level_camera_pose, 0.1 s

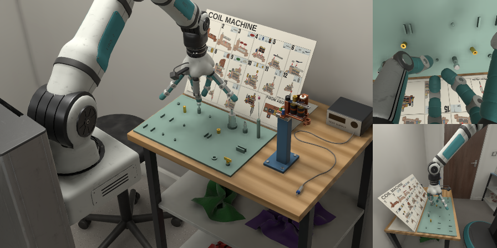R -26 1047 1579, 1 100 0, 15 0 99, 20, tips 0 -18 147, 112 -36 130, 10 14 147, -11 15 147, -113 -37 129. Base. Camera 1162, -4 59 81, 100 6 0
R494762645501600500515500599020t500500500i500500500m500500500r500500500l500500500 B500500500

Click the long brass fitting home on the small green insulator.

R486768656500600500506500600020i501500499l500501500
